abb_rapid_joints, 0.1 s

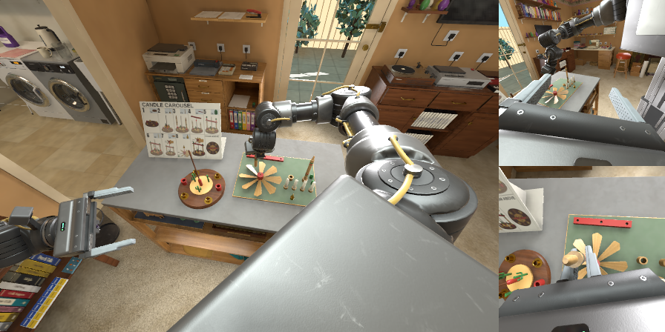R joints 70 58 -86 111 -75 -47 -10, 529 -435 179, 46 -28 -84, -52 -85 0, 14. L joints 60 43 -70 106 -34 45 -142, 427 53 368, -37 -93 -7, -88 37 -29, 110. Torso joints 925. Base. Head -39 50. Camera 109 -50 757, 50 -41 -76, -64 -77 0
T_ROB_R: MoveAbsJ [69.5,57.5,-86.3,110.7,-75.0,-47.3,-10.2], vmax, fine, tool0;
T_ROB_R: g_MoveTo 14.4;
T_ROB_L: MoveAbsJ [60.4,42.6,-70.4,105.6,-33.5,44.7,-141.7], vmax, fine, tool0;
T_ROB_L: g_MoveTo 110.0;
Set_torso [925.0];
Set_base [0.0,0.0,0.0];
Set_head [-39.5,49.9];

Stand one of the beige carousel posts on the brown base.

T_ROB_R: MoveAbsJ [75.1,51.1,-90.4,106.6,-73.8,-44.4,-12.3], vmax, fine, tool0;
T_ROB_R: g_MoveTo 7.6;
T_ROB_L: MoveAbsJ [60.3,42.7,-70.4,105.6,-33.5,44.7,-141.8], vmax, fine, tool0;
Set_torso [926.1];
